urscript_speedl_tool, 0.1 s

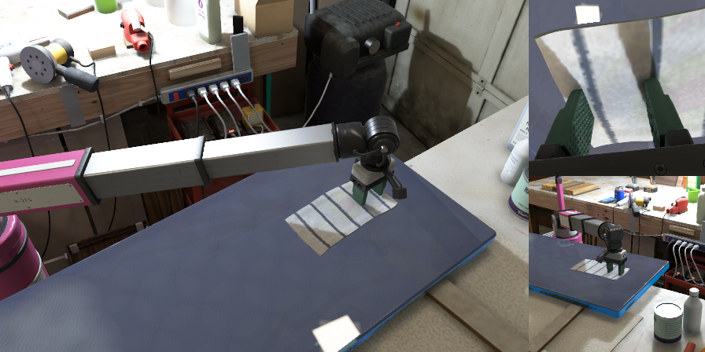R 267 891 838, 0 100 0, -81 0 -58, 50. Camera 1867, 1 71 71, 100 -1 0

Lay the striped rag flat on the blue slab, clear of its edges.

speedl(in_tool([0.000, 0.000, 0.000, 0.00, 0.00, 0.00]), a=5)
rq_move(121)
